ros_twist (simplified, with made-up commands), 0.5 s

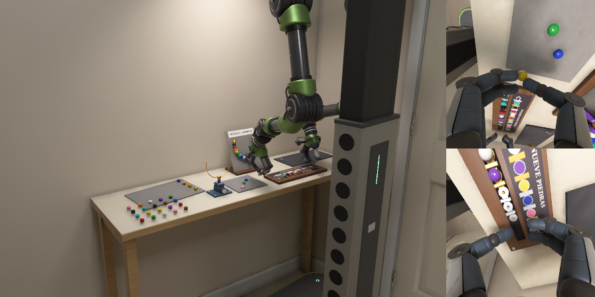R 263 -165 843, 4 -2 -100, 95 -30 5, 21, tips 0 -20 129, 12 18 131, -12 18 130. L 304 125 849, -5 -13 -99, 100 3 -5, 5, tips 0 12 129, 12 -11 131, -12 -10 130. Base. Camera -921 1343 1487, 74 -61 -29, -63 -77 -1

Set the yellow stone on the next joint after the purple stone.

right_twist: {linear: {x: 0.107, y: -0.144, z: 0.013}, angular: {x: -0.08, y: 0.00, z: 1.45}}
right_gripper: {position: 0.021}
right_thumb: {thumb_x: 0.000, thumb_y: 0.000, thumb_z: 0.000}
right_index: {index_x: 0.000, index_y: 0.000, index_z: 0.000}
right_middle: {middle_x: 0.000, middle_y: 0.000, middle_z: 0.000}
left_twist: {linear: {x: -0.048, y: -0.251, z: 0.017}, angular: {x: 0.00, y: 0.00, z: 0.08}}
left_gripper: {position: 0.003}
left_thumb: {thumb_x: 0.000, thumb_y: 0.000, thumb_z: 0.000}
left_index: {index_x: 0.000, index_y: 0.000, index_z: 0.000}
left_middle: {middle_x: 0.000, middle_y: 0.000, middle_z: 0.000}
cmd_vel: {linear: {x: 0.000, y: 0.000}, angular: {z: 0.000}}
